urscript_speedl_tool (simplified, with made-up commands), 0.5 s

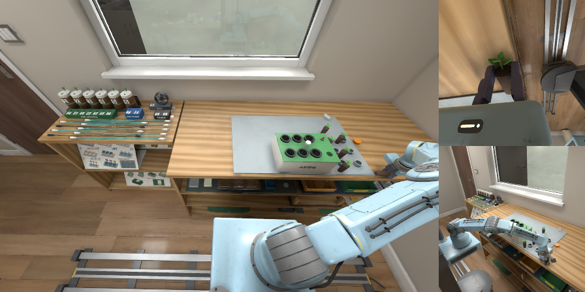R 829 679 364, 19 98 0, -4 1 -100, 28. Base. Camera 697, 0 78 63, 100 0 0

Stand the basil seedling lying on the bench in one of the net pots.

speedl(in_tool([0.006, 0.000, -0.026, 0.00, 0.00, 0.00]), a=5)
rq_move(170)
set_base([0.000, 0.000, 0.000])
